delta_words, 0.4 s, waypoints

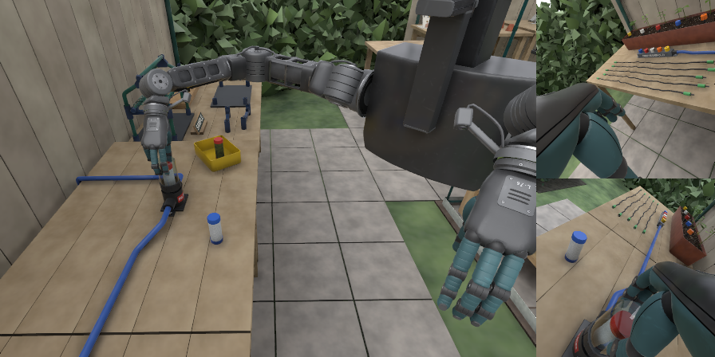R -295 474 754, 0 100 2, 1 2 -100, 44, tips 16 17 125, 24 77 125, 6 77 125, -10 41 58. L 236 331 263, -13 99 -2, 53 9 84, 96, tips 15 12 123, 21 -106 124, 4 -106 125, -13 -107 122. Camera 614, -1 57 82, 100 1 0

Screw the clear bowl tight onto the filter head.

R down 1 near 3 cw 42 close 15t501535489i498482496m500482495r500501498 L near 1 tipaway 0
